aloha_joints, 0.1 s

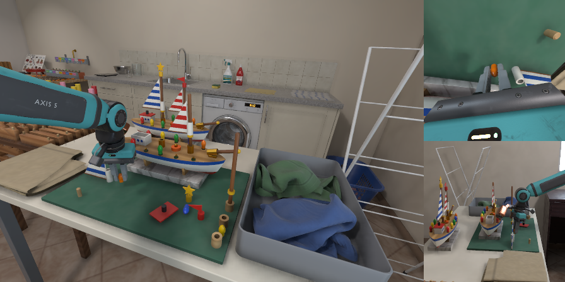R joints -11 3 109 4 58 -21, 689 136 56, 15 9 -99, -50 87 0, 16. Base. Camera 276 -338 443, 86 33 -40, 38 -92 5
[-0.194, 0.060, 1.911, 0.065, 1.005, -0.362, 0.15, 0.000, 0.000, 0.000]

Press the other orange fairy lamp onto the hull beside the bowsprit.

[-0.136, 0.059, 1.818, 0.076, 1.098, -0.392, 0.00, 0.000, 0.000, 0.000]
